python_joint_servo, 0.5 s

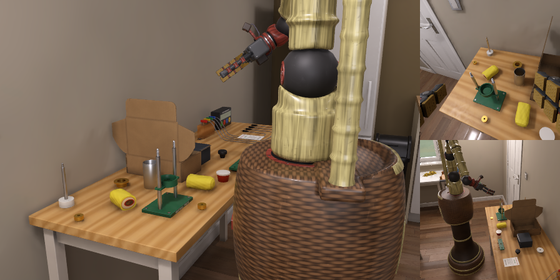R joints 84 1 29 110 59 70 52, 297 -383 1290, 78 24 -57, 20 -97 -14, 132. Torso joints 412. Base. Camera 83 918 1432, 18 -95 -26, -98 -19 -1
arm.servo_j([1.462, 0.019, 0.510, 1.913, 1.028, 1.226, 0.906])
arm.gripper.move(0.132)
torso.move(0.412)
base.move(0.000, 0.000, 0.000)

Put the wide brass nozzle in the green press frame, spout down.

arm.servo_j([1.264, 0.256, 0.470, 1.660, 0.804, 1.325, 0.843])
arm.gripper.move(0.092)
